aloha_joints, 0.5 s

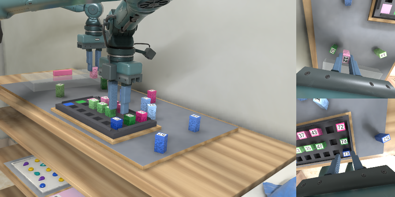R joints 102 24 -112 104 -83 71 60, 422 -63 90, 0 0 -100, 29 -96 0, 34. L joints 104 55 -116 86 99 -76 126, 509 352 100, 1 0 -100, -99 -14 -1, 20. Torso joints 362. Base. Camera 83 -792 358, 48 83 -29, 87 -49 6
[1.811, 0.955, -2.017, 1.493, 1.729, -1.330, 2.196, 0.18, 1.783, 0.413, -1.949, 1.807, -1.444, 1.244, 1.040, 0.30, 0.362, 0.000, 0.000, 0.000]

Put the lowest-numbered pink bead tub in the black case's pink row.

[1.844, 0.914, -1.966, 1.641, 1.724, -1.387, 1.511, 0.09, 1.727, 0.277, -1.891, 1.508, -1.398, 1.306, 0.514, 0.30, 0.362, 0.000, 0.000, 0.000]
